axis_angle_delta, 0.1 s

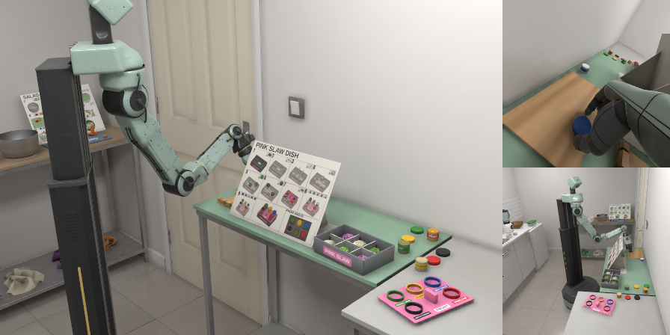R 591 320 32, 13 13 -98, 67 -74 -1, 31, tips 19 22 148, 20 90 150, 8 52 83, -13 48 74. Base. Camera 219 -1857 891, 13 93 -33, 99 -15 -4

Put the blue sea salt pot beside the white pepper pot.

position: 0.4 -0.3 2.7; rotation: 0.14 -0.73 -0.66 1.1; gripper: 3.2; thumb: 0.0 0.0 0.0; index: 0.0 0.1 0.0; middle: 0.0 0.1 0.5; ring: 0.0 0.0 0.4
base: 0.0 0.0 0.0
